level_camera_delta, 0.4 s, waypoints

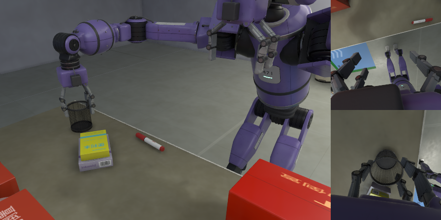R -336 450 925, 0 100 0, 86 0 51, 75. L 173 202 659, 0 100 0, -75 0 67, 128. Camera 530, -1 44 90, 100 1 0

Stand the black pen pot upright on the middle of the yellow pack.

R500498500500501500490 L500500500
